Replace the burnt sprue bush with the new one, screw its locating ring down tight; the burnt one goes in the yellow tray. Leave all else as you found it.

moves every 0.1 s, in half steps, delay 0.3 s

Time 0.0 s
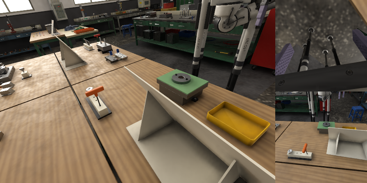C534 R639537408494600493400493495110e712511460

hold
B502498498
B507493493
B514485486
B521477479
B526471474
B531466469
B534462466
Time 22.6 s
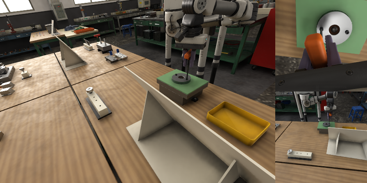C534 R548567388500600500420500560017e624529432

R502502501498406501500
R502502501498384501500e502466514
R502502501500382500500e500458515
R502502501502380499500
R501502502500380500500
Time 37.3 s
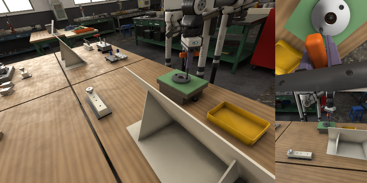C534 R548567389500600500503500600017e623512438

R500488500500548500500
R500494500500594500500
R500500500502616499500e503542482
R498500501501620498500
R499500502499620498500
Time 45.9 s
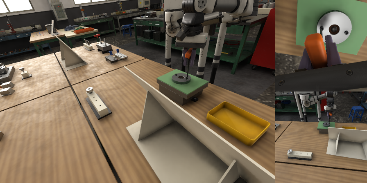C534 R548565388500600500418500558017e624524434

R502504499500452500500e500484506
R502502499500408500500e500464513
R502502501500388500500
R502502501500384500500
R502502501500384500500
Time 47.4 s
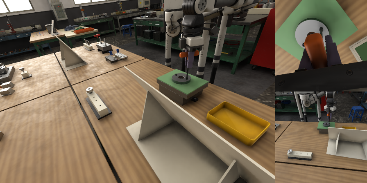C534 R548567389500600499517499401017e624513439

R500500500501384502500e501508498
R498500501500384500500e499500498
R498500501500392500500e498498499
R500500500500432500500
R500500500
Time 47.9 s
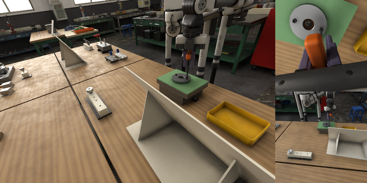C534 R548567389500600500595500468017e624513438

hold
R500500500500500500500
hold
R500498500
R500488500
R500478500500502500500
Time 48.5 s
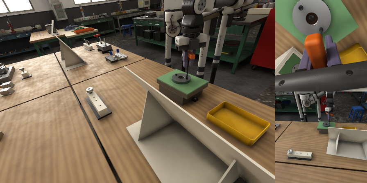C534 R548567389500600500600500509017e624513438

R500476500500512500500
R498480501500528500500
R497486503500554500500
R495490506500576500500
R492492509502588499500e499528484
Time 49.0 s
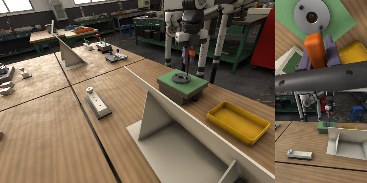C534 R548563389500600500600500502017e623512438

R493492511501592498500e497524484
R493494511499594498500e500526487
R493494511500594500500e499502498
R493494511502594499500e498496499
R493494512502594499500e499492502
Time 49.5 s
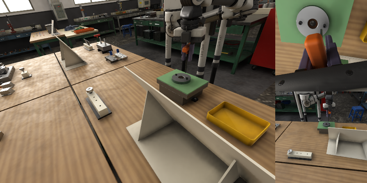C534 R546560391501600500575500434017e623518435

R491496513500594500500e499494502
R493496511500594500500e499506496
R493496511500594500500e500498500
R493496511502594499500e499498498
R493496512502594499500e498494501
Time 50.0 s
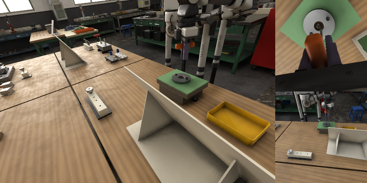C534 R544559394500600500497500400017e623519435

R491498513500596500500e498498499
R491498513500596500500e499504496
R491498511500594500500e498496499
R493498511502594499500e499504496
R493498512500594500500e498496501
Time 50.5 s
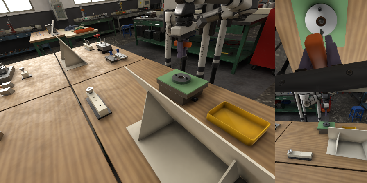C534 R542558397500600500420500440017e623518434

R493498512500594500500e500500500
R493498512500594500500e499492502
R493500511502588499500e498498499
R492504509502576499500e497514490
R494510506500554500500e498524488
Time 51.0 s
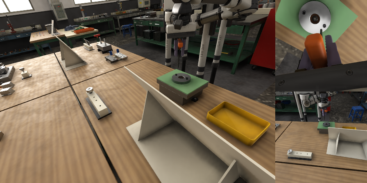C534 R540557400500600500401500514017e622518434

R499514502500532500500e502520493
R501510502500514500500
R500504500500504500500
R500500500
R500500500500500500500
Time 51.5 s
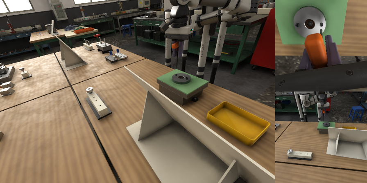C534 R539559402500600500427500569017e622521432

R500502500
R500516500
R498530499
R498532499
R500526500
R500518500
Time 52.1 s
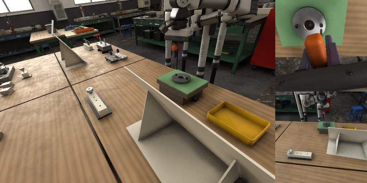C534 R539562402500600500428500569017e622523432

R500512500500494500500e503498503
R500508500500458500500e502482508
R502504499500418500500e502466514
R502502499500400500500
R502500499500398500500e499458517
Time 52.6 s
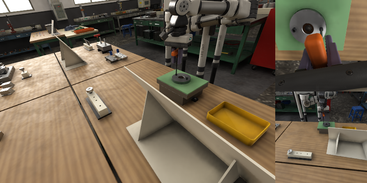C534 R539567402500600500427500568017e622526431

R502498499500398500500
R502500499500396500500e495454518
R502500499499396498500e498480507
R501502502499398498500
R501502502499396498500e499502498
